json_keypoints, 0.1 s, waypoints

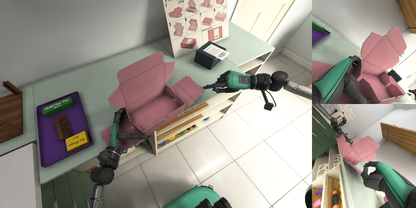R 515 -314 948, 55 34 -77, 36 73 58, 0, tips 33 78 94, 28 110 121, 5 41 64, -10 37 58, -22 38 55. L 552 60 941, 14 -97 -18, -99 -13 -8, 96, tips 13 31 112, 22 -124 112, 5 -122 116, -12 -120 114, -27 -113 95. Base. Camera 271 109 1464, 50 -25 -83, -49 -87 -3
{"right": {"points": [449.4, -354.7, 1040.3, 511.2, -321.5, 942.4, 518.4, -306.9, 954.0], "thumb": [32.7, 78.3, 94.3], "index": [28.3, 110.2, 120.9], "middle": [5.3, 40.5, 64.3], "ring": [-9.9, 37.4, 58.4], "little": [-21.7, 37.8, 54.7]}, "left": {"points": [535.2, 176.7, 963.1, 494.9, 52.3, 937.1, 609.5, 67.4, 945.9], "thumb": [13.4, 30.9, 111.5], "index": [21.6, -124.4, 112.0], "middle": [5.0, -122.2, 115.6], "ring": [-12.0, -119.8, 114.0], "little": [-27.0, -113.5, 95.3]}, "base": [0.0, 0.0, 0.000]}

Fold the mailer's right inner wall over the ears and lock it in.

{"right": {"points": [435.4, -361.3, 1025.3, 499.1, -332.0, 927.4, 507.2, -317.8, 939.0], "thumb": [32.8, 78.4, 95.0], "middle": [5.3, 40.6, 64.2], "ring": [-10.4, 37.7, 59.1], "little": [-21.5, 37.9, 54.6]}, "left": {"points": [535.5, 176.1, 956.5, 495.1, 51.3, 932.8, 609.9, 66.7, 939.8], "thumb": [11.2, 23.6, 115.8], "index": [21.6, -119.2, 114.2], "middle": [5.0, -118.1, 116.6], "ring": [-12.0, -116.9, 115.0], "little": [-27.4, -113.5, 95.1]}, "base": [-0.1, -0.1, 0.000]}
